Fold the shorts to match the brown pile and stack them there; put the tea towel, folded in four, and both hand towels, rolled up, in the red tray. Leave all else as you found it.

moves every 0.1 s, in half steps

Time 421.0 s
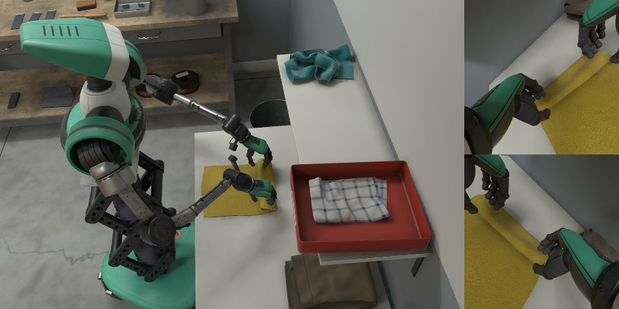C548 R511853508495600507597503523029t515524625i521569625m504569625r488569621l473571609e428796439 L509854550495600493401497515029t515476624i521432626m504431625r487431621l472429609e419799606

R537506502498498526500 L538504500500502525500
R528508501497498522500 L529508499501502523500
R515504501498498513500 L515506499500502513500
R504500499499500504500
L498498501500500500500
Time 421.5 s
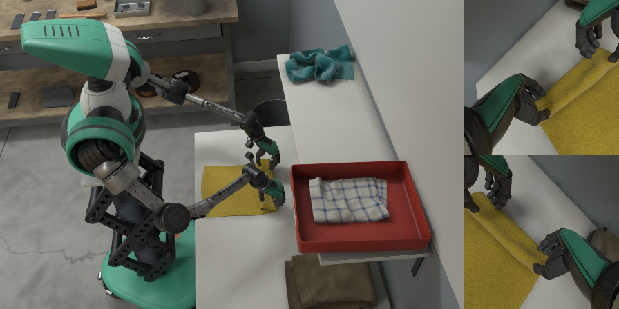C548 R516855508479598505595520525029t515524625i521569625m504569625r488569621l473571609e437793446 L515856550480598493403481517029t515476624i521432626m504431625r487431621l472429609e428795600

hold
hold
R507502502 L506502500
R513502502 L513502500
R520502502501500502500 L517502501501500502500
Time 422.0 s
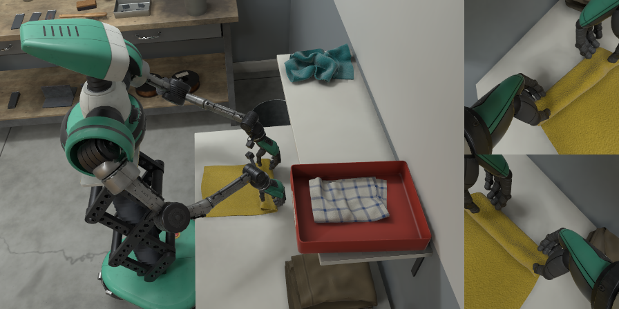C548 R517855509479598505595519525029t515524625i521569625m504569625r488569621l473571609e438793447 L516856550480598493403481517029t515476624i521432626m504431625r487431621l472429609e429795599

R523506501499500503500 L520506502501500504500
R523512501499500503500 L519512500
R517518501499500503500 L517518501501500502500
R511520501499500503500 L511522501501500502500
R504522501 L504522499
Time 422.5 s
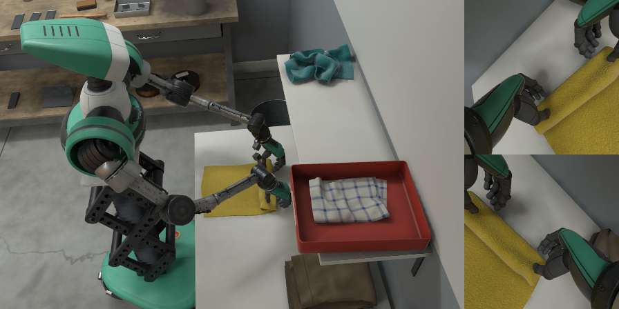C548 R522859509476597504594522525029t515524625i521569625m504569625r488569621l473571609e442791453 L521859550477597494404478517029t515476624i521432626m504431625r487431621l472429609e434793594

R500520500 L500520500500500500500
R499516498 L500516500
R500508500 L500508500
hold
hold
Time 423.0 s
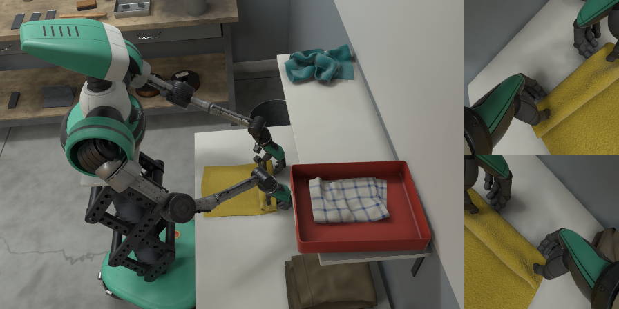C548 R522862509476597504594522525029t515524625i521569625m504569625r488569621l473571609e442792454 L521863550477597494404478517029t515476624i521432626m504431625r487431621l472429609e434793592

hold
R497502499t500506500i500496500m500495500r500495500l500495500 L496502501t500496500i500506500m500505500r500505500l500505500
R493504498 L494502502
R490502497t500506500i500496500l500495500 L492502501t500496500i500506500m500505500l500505500
R490500497t500506499i500496500m500496500r500495500l500495500 L492500501t500496500i500506499m500505500r500505500l500505500
R493500498502500493500t500505500i500496500m500496500l500495500 L492498503500500494500t500496500i500506500m500505500r500505500l500505500
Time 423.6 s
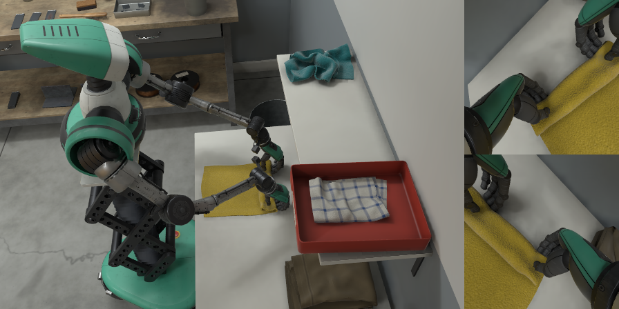C548 R521862509476597504594522524018t515531624i521564625m504564625r488564621l473566609e441792453 L520863550477597494404478517019t515472624i521438626m504436625r487436621l472435609e433794593

R491498499503500484500t500504500i500496500m500495500r500495500l500496500 L492498503497498484500t500496500i500506500m500505500r500505500l500504500
R489496498505502477500t500504500i500495500m500495500r500495500l500496500 L489496504497498478500t500496500i500505500m500505500r500505500l500504500
R486496496506502475500t500505500i500495500m500495500r500495500l500496500 L487496504495498474500t500495500i500507499m500505500r500505500l500504500
R488498496506502475500t500505500i500495500m500495500r500495500l500496500 L489498504495496472500t500495500i500507499m500505500r500505500l500504500
R490498497506502473500t500505500i500494500m500495500r500495500l500496500 L492498503495496474500t499495500i500506500m500505500r500505500l500504500e460516526
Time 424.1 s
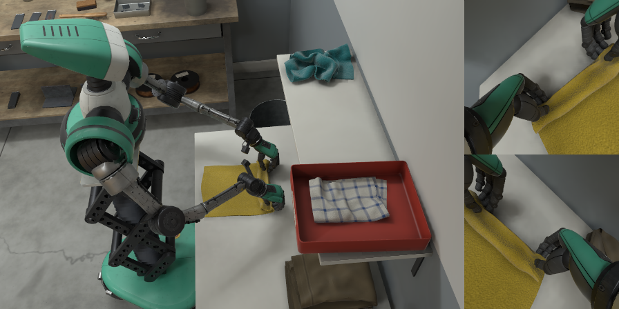C548 R519861508495600509597503524007t515536625i521559626m504557625r488556622l473559609e432796445 L518862551497599491401498515006t516467625i521446626m504444626r487444622l472441609e423799601

R493500498505502477500t500506500i500494500m500495500r500495500l500496500 L494498502497498478500t499494500i500505500m500506500r500505500l500504500e470510518
R496500499505502484500t500507499i500493499m500494499r500495500l500496500 L496498501499498484500t499493499i500506498m500506499r500505500l500504500
Rt500508499i500491498m500493499r500495500l500496500 Lt500492499m501507499r501506500l500505500
Rt500504499i500491498m501492499r500495500l500495500 L499502503499500496500t500493498m501503498l501506500
Rt500507498i499494498m501496498l500495500 Lt500487496i499507498m501504498
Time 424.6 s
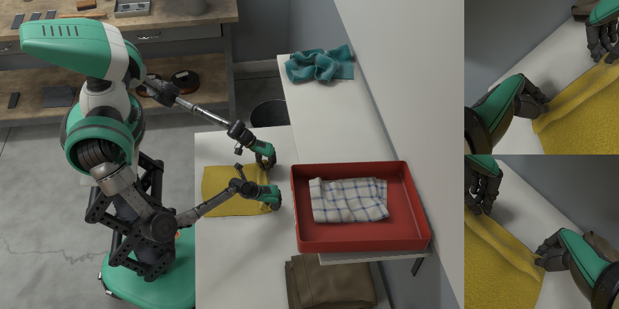C548 R518860508508599512597490522003t515536626i522555627m503554628r488549622l472553609e427798442 L517861551509599489402510514001t515466626i522450625m504449626r488452622l472448609e418801603

Rt501514496i499491497m501495497 L501502502500500500500t501481494i498510496m500505497
R497502499499500498500t501521493i498489496m500494496 Lt501479493m500506497l500501500
R497498499499500496500t502522492i499487495m500492496 L498498501501500496500i498512495
R497494499499500492500 L496492501501500491500
R495490497497500486500t502521493 L494488502504498486500
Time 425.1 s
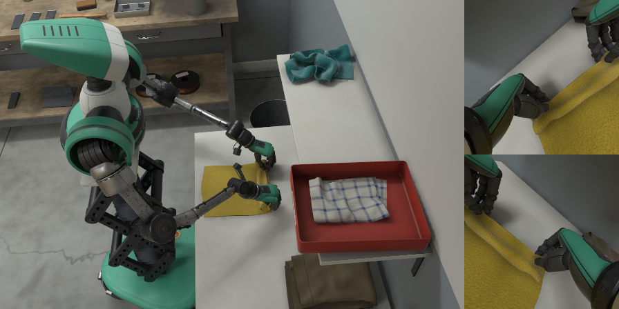C548 R518860508511599512597487522002t515537626i522554627m503554627r488547622l473549609e426799442 L517861551512599489402513514000t516464625i523449626m504449626r488453622l472451609e416801604

R491486499496502482500i498488496 L492486501505498484500
R487484498498502482500 L487484500504498482500
R483484499497500480500 L484486501504500482500
R481490500497500480500 L482490502504500482500
R479494501498500482500e468512492 L480492503504498482500
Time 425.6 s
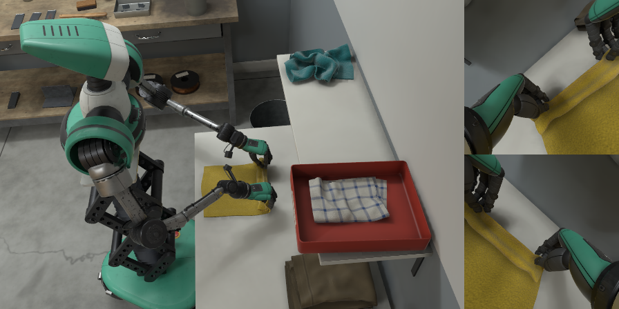C548 R515856508528596509593471522002t515538626i522555627m503554627r488547622l473549609e417802440 L514857551528596493405529514000t516463625i523448626m504449626r488453622l472451609e408805605

R478494499498500482500 L477494499502500480500
R476496498498500482500 L475498500502500482500
R474496498498500482500 L475498500502500482500
R474498498499500484500 L475498500503500484500
R483500499 L484500501502500489500
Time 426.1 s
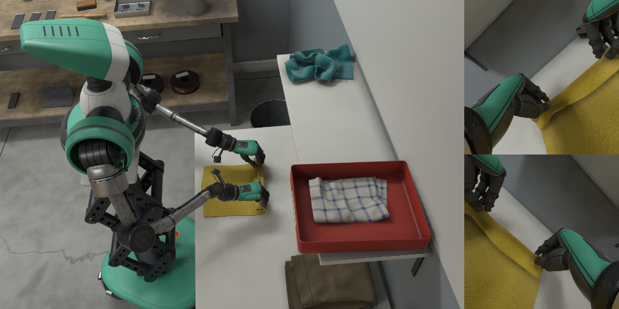C548 R509855507543590508587456522002t515538626i522555627m503554627r488547622l473549609e407806439 L508856550543590495411543515000t516463625i523448626m504449626r488453622l472451609e396809603

hold
hold
R502500499500500500500
hold
R497500499499500498500 L498500501
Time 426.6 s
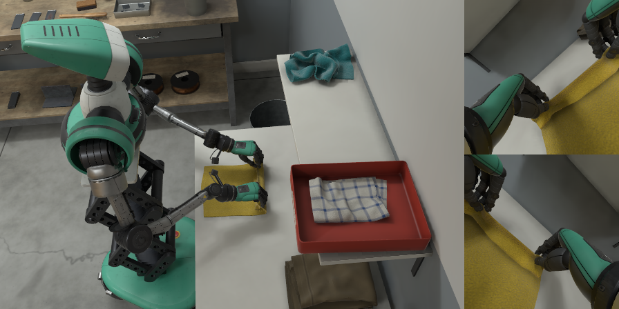C548 R509855507544589508587455522002t515538626i522555627m503554627r488547622l473549609e406806439 L507856550545589496412545515000t516463625i523448626m504449626r488453622l472451609e394809602

R489500499500500494500 L489500499501500496500
R480502498501500489500 L481502500501500489500
R476504498499500485500 L475506500501500485500
R476506498499498485500 L475508500501500485500e457506479
R477508499500498487500 L477508499502500487500e460506476
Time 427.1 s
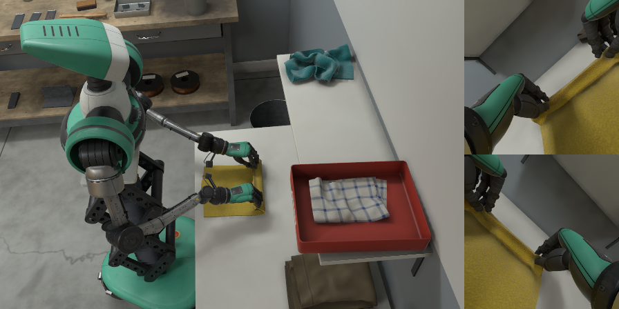C548 R504856507553585508582447522001t515538626i522555627m503554627r488547622l473549609e397808441 L503856550554584496417553515000t516462625i523448626m504449626r488453622l472451609e386811599

R478510499500500487500m502492496 L477510501501500489500
R478514499501500489500 L477514501501500489500
R478512499501500491500 L479512501501500491500
R482510498500500494500 L483512499500500494500
R487508500501500496500 L487508500501500496500e482500485
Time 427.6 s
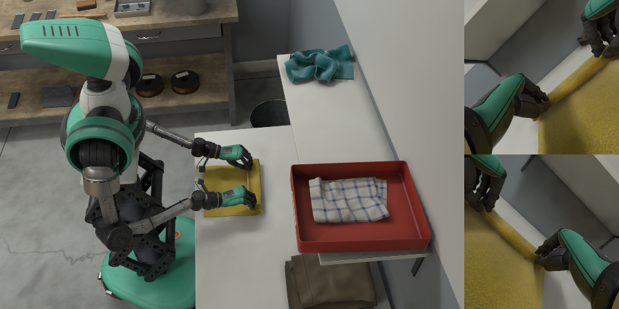C548 R499858507560580509577440522002t516539626i522556627m504555627r488547622l473549609e388809445 L497859550561579496422560516000t516462625i523448626m504449626r488453622l472451609e376812590

R494504500 Le493500498
R500500500499500498500
hold
hold
R498498501498500511500r500501500 L501496497501498510500t500483494i497513495m501505498e518496528
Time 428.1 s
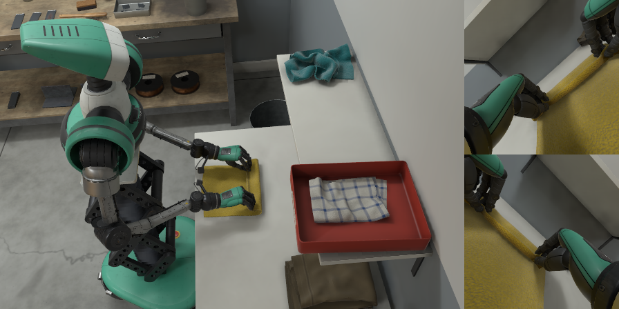C548 R498859507561579509576439522002t516539626i522556627m504555627r488547622l473549609e388810445 L497859550561579496422561516000t516462625i523448626m504449626r488453622l472451609e375812589

R499498503495502523500t500512496i499493497m500497497r499506500l499505501 L501496496503498520500t500490496i497506498m500500499r499495500l499495501
R499496503496502527500t500497498i499505499m500507499r499517502l498512501 L496498495503500527500t499503499i499491501m500489500r499487501l498488501
R496498501497502528500t499487499i499512500m500514500r500518500l499520501 L495498497500500530500t499512499i499485500m500485499r500479500l500482500
R494494500500502530500t499485499i499511498m500512499r501512500l500515500 L497494497500500530500t500513500i499484500l500485500
R494492502500502530500i499510499m500509499r501507499l501508499 L496492495498500530500i499487498m500490500
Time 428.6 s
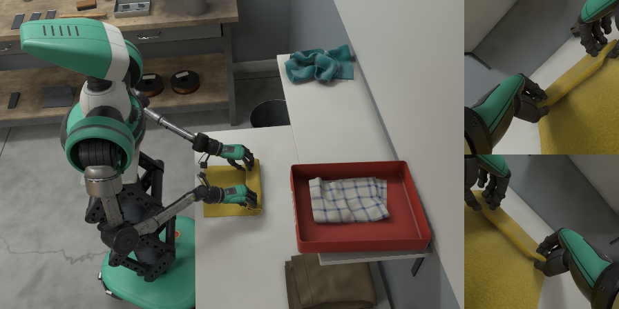C548 R497859507541591506588459523021t515529625i521565626m504566627r487564622l471567610e396807439 L495859549542591498410541515019t515471624i521437627m504436625r488434622l472435610e385810602

R498492501501500529500t500495500i500504499m500503499r500505499l501505499 L497492497498500530500i500494498r500496500l501494500
R502492499501500529500 L499490498497500528500t500501500
R504490501501500529500 L506488498497500528500
R505486503501500527500t500501500r500501500 L508488499497500528500
R504490501499500517500 L504490499498500518500
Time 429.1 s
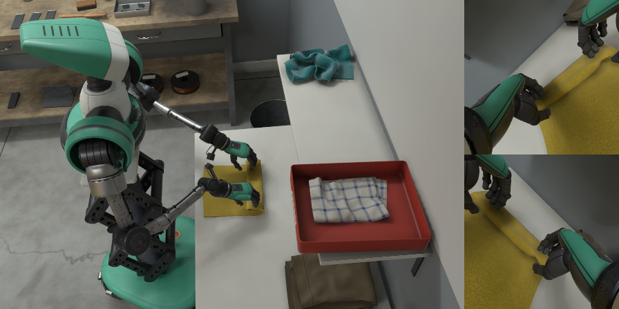C548 R496857507516599506596483523030t515524624i521569625m504569626r487569621l472571609e406804436 L495857549516599496402517514029t515475624i521431625m504431625r488431622l473429610e396807606

R502496499500500506500
hold
hold
R510490499500500513500 L511490501498500511500
R521482499500500525500 L520482502498500524500
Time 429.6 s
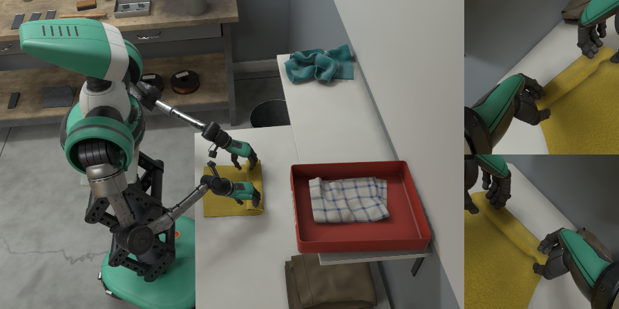C548 R496856507510599506597489523029t515525624i521569625m504569626r488569621l472571609e409804437 L495856549510599495402511514029t515475624i521431625m504431625r488431622l473429610e399807607

R532482500501500527500 L530482502499502528500
R536490500500498525500 L534490501498502526500
R537494502499498523500 L536496500498502524500
R532498502499498522500 L534498501499502522500
R520500502500500513500e534490512 L521498499500502513500
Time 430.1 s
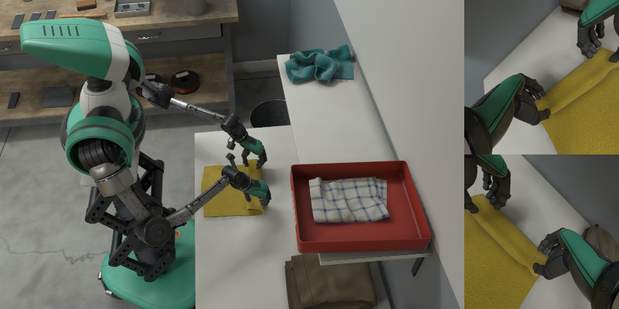C548 R504853508486599505596512524029t515525624i521569625m504569626r488569621l472571609e423801442 L503854549487599493402488516029t515475624i521431625m504431625r488431622l473429610e414803602

Re513494502 L508500499e516492499
R500500500500500500500
R498498501
hold
hold
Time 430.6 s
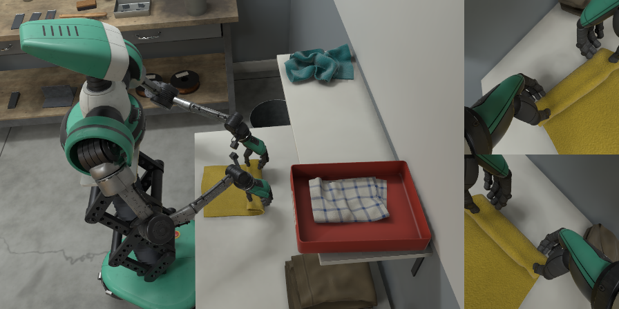C548 R505853508484599505596514524029t515525624i521569625m504569626r488569621l472571609e425800442 L504854549485599494402486516029t515475624i521431625m504431625r488431622l473429610e416802602

R506500500499500503500 L506500500499500504500
R511502501500500506500 L515502499501500508500
R515506501499500511500 L521506499501502510500
R519512500498500513500 L523512501500502513500
R519516500498498513500 L519518500501502515500
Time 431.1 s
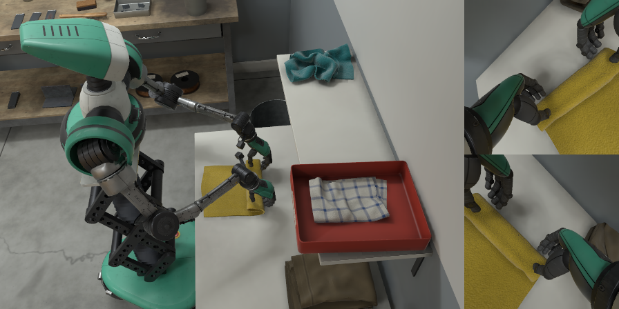C548 R508855508477597504595521524029t515525624i521569625m504569626r488569621l472571609e429799446 L508855549478597494404479517029t515475624i521431625m504431625r488431622l473429610e422800599

R513520502498498513500 L513520500502502512500
R507524502498498511500 L508522499501500510500
R502524499496500508500 L504524499501500508500
R500520500497500505500 L499520498502500506500
R502516499 L500514500
